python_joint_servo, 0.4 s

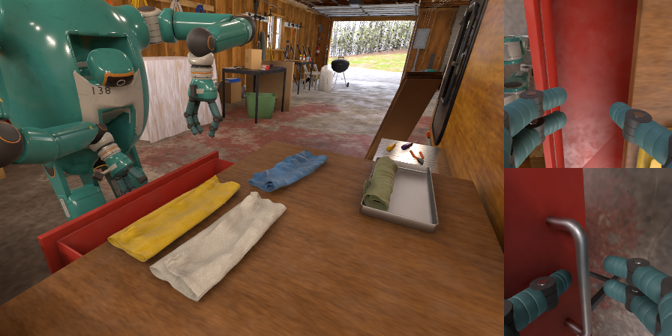R joints 53 27 -108 124 -5 -95 -63, 248 -36 712, 60 14 -79, -79 -4 -61, 27, tips 0 -23 145, 12 21 147, -12 21 147. L joints 87 53 -79 118 -94 81 83, 374 110 907, 0 0 -100, 100 -1 0, 36, tips 0 27 145, 12 -26 147, -12 -26 147. Torso joints 481. Base. Camera 895 -473 1138, -47 78 -41, 85 53 3
right.servo_j([0.919, 0.469, -1.877, 2.166, -0.092, -1.660, -1.100])
right.gripper.move(0.027)
right.move_thumb(0.000, -0.023, 0.145)
right.move_index(0.012, 0.021, 0.147)
right.move_middle(-0.012, 0.021, 0.147)
left.servo_j([1.517, 0.932, -1.380, 2.067, -1.646, 1.410, 1.444])
left.gripper.move(0.036)
left.move_thumb(0.000, 0.027, 0.145)
left.move_index(0.012, -0.026, 0.147)
left.move_middle(-0.012, -0.026, 0.147)
torso.move(0.481)
base.move(0.000, 0.000, 0.000)

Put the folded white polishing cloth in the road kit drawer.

right.servo_j([0.951, 0.617, -1.906, 2.296, -0.117, -1.511, -1.080])
right.gripper.move(0.026)
left.gripper.move(0.037)
